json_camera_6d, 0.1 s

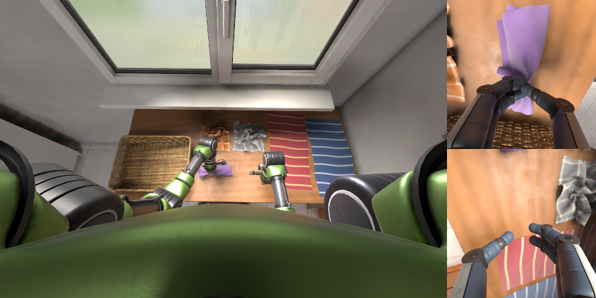R 210 131 920, 0 6 100, 0 -100 6, 24, tips 0 -21 146, 12 20 147, -12 20 147. L -69 124 989, 0 36 93, 6 93 -36, 0, tips 0 7 141, 12 -2 145, -12 2 143. Base. Head 0 69. Camera 1027, 0 -36 -93
{"right": {"position": [0.210, 0.131, 0.920], "rotation": [-1.000, -0.004, 0.005, 0.005, -0.998, 0.063], "gripper": 0.024, "thumb": [0.000, -0.021, 0.146], "index": [0.012, 0.020, 0.147], "middle": [-0.012, 0.020, 0.147]}, "left": {"position": [-0.069, 0.124, 0.989], "rotation": [0.998, -0.061, 0.023, 0.065, 0.930, -0.363], "gripper": 0.000, "thumb": [0.000, 0.007, 0.141], "index": [0.012, -0.002, 0.145], "middle": [-0.012, 0.002, 0.143]}, "base": [0.000, 0.000, 0.000], "head": [-0.001, 1.200]}

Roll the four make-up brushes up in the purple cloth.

{"right": {"position": [0.210, 0.131, 0.920], "rotation": [-1.000, -0.004, 0.005, 0.005, -0.998, 0.063], "gripper": 0.024, "thumb": [0.000, -0.022, 0.146], "index": [0.012, 0.020, 0.147], "middle": [-0.012, 0.020, 0.146]}, "left": {"position": [-0.070, 0.121, 0.993], "rotation": [0.998, -0.061, 0.022, 0.065, 0.930, -0.362], "gripper": 0.000, "thumb": [0.000, -0.004, 0.136], "index": [0.012, 0.010, 0.139], "middle": [-0.012, 0.010, 0.139]}, "base": [0.000, 0.000, 0.000], "head": [-0.001, 1.199]}
